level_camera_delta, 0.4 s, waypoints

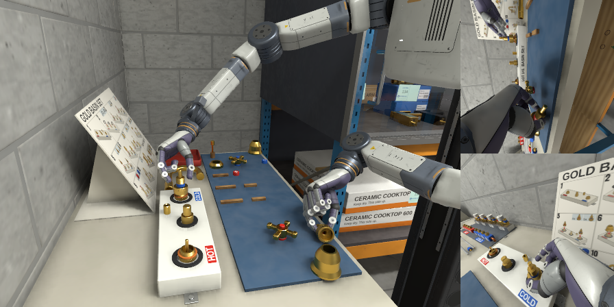R -125 319 684, 33 65 -68, -89 -3 -46, 25, tips 15 19 124, 15 74 126, 7 43 74, -10 40 66, -21 40 59. L 220 390 575, -3 69 -72, 100 0 -5, 5, tips 16 -33 124, 15 -63 125, 7 -44 70, -10 -40 61, -21 -40 55. Base. Camera 416, 1 35 94, 100 -2 0

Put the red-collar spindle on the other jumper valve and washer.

R498493504500500500501t500500500i500500500m500500499r500500499l500500500 L500500500500500500495t502484495i503516495m500500495r500499496l500500497 B500500500
